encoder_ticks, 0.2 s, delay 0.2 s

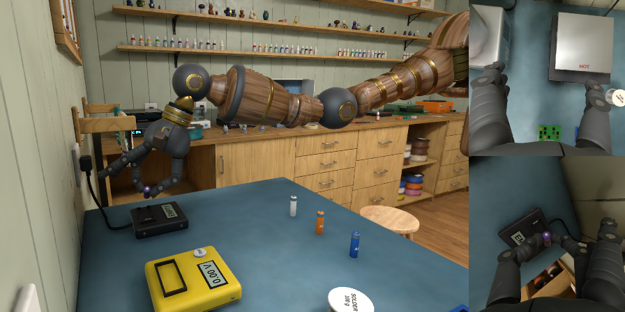R joints 65 11 40 5 -80 14, 833 -370 946, 42 -6 -91, 84 -36 41, 8, tips 0 -14 144, 23 89 140, 0 12 146, -23 79 145. L joints 36 0 105 0 -108 90, 674 236 997, 54 0 -84, 0 -100 0, 126, tips 0 76 145, 23 -74 147, 0 -74 147, -23 -74 147. Torso joints 708. Camera 907 201 1156, -42 -87 -25, -90 43 0
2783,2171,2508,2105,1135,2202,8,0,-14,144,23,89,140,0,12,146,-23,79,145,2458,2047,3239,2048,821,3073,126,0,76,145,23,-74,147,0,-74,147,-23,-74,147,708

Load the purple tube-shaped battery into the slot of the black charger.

2819,2172,2438,2088,1160,2146,0,0,0,138,23,88,141,0,-10,136,-23,79,145,2458,2047,3239,2048,820,3073,126,0,76,145,23,-74,147,0,-74,147,-23,-74,147,708
